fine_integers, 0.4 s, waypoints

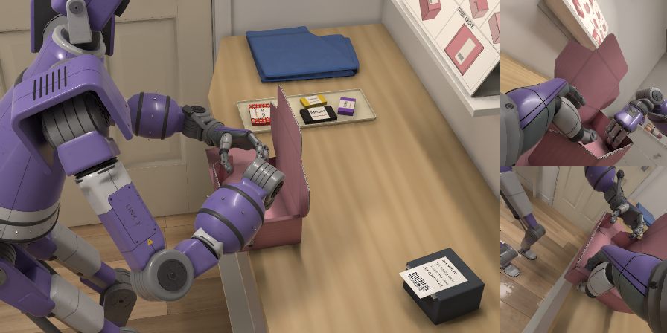R 390 -115 784, 2 -21 -98, -4 98 -21, 4, tips 16 40 124, 21 59 123, 5 59 121, -12 59 119. L 415 89 834, -5 -98 -18, -95 10 -29, 57, tips 17 -12 125, 21 -84 125, 4 -84 125, -10 -87 121. Base. Camera 143 -1427 2023, 15 78 -61, 98 -18 0
39008,-11458,78359,-721,31123,-3326,368,1603,4021,12372,2086,5880,12295,475,5898,12119,-1194,5914,11903,41451,8944,83422,11247,-15960,12792,5717,1705,-1157,12457,2099,-8362,12496,442,-8386,12483,-1017,-8696,12119,0,0,0

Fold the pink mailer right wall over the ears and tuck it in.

39060,-11335,77540,-723,31137,-3464,896,1576,3776,12363,2106,6242,12269,474,6248,12120,-1193,6254,11900,41445,8914,82939,11328,-15675,12722,5706,1470,-1069,12439,2090,-8251,12496,356,-8262,12555,-1273,-8459,12235,-52,-32,3
